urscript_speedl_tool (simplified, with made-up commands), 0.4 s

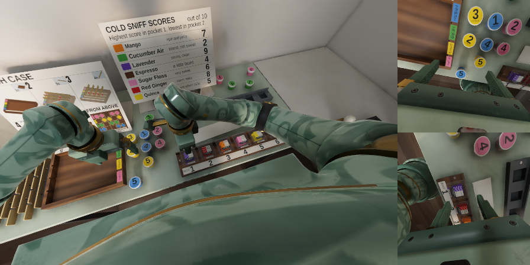R -47 435 188, 1 100 1, -31 0 95, 60. L -274 431 138, 0 100 0, 95 0 30, 110. Base. Camera 573, 0 89 46, 100 0 0

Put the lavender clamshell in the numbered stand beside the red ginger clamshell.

halt
